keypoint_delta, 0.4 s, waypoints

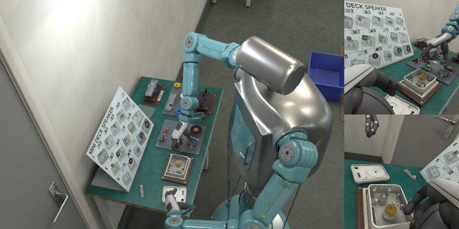R -30 1492 1100, 21 93 -30, -81 0 -58, 27, tips 16 17 106, 16 76 108, 6 43 74. L -33 1440 795, 52 67 53, 71 0 -70, 96, tips 15 12 123, 21 -106 124, 4 -106 125. Base. Camera 2367, -4 75 66, 100 6 0

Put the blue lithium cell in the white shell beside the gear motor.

R502497495497506553525506517t500500500i500500500m500500500 L500500500 B500500500
